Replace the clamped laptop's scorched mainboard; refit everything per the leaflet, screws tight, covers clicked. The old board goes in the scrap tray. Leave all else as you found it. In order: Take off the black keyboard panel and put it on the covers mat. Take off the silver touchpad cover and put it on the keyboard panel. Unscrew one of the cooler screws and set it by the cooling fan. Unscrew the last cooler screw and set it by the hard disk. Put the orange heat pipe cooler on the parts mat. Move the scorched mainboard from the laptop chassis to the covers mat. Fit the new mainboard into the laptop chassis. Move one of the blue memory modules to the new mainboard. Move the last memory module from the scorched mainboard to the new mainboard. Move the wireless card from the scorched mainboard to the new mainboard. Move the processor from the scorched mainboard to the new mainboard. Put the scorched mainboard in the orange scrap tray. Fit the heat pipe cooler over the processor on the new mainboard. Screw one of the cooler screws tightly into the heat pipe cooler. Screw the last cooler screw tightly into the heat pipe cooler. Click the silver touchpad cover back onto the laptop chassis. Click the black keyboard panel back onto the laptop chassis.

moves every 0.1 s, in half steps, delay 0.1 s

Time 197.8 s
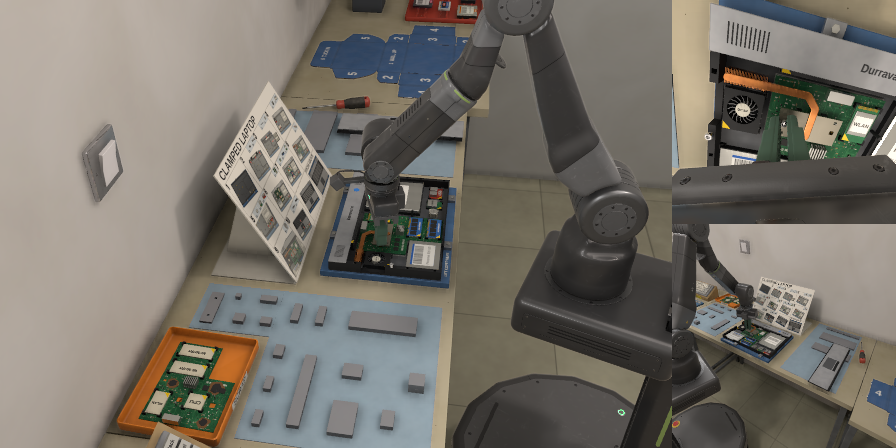C537 R521726539500600500485500599007e569591519

R502496500500454500500
R502496500498412500500
R502496500498392500500
R502500500500390500500
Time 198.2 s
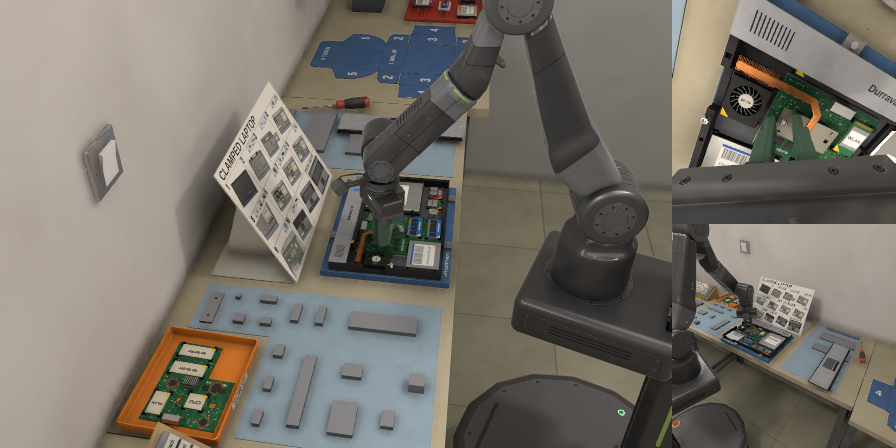C537 R521725539500600500453500588017e569590519

R502500500500388502500
R502500500500388500500
R502498500500388500500
R502498500500388500500
